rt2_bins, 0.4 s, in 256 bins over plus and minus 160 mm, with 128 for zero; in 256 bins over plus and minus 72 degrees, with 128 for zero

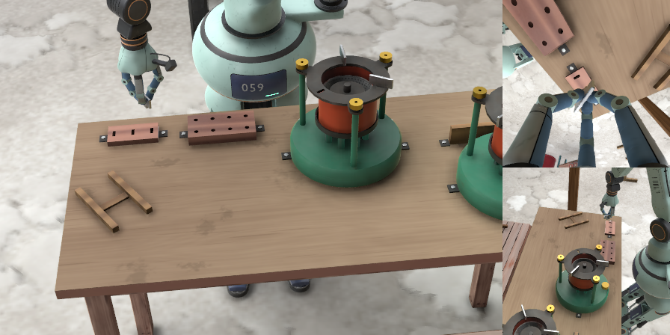R 235 -282 138, 0 -1 -100, 48 -88 0, 1, tips 0 -12 146, 5 5 145, -6 5 145. Base. Camera 1838 -93 1289, -75 2 -66, 8 100 -5

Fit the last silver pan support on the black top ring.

0 147 185 152 129 128 156 229 128 128 128 128 128 128 128 128 128 128 128 128
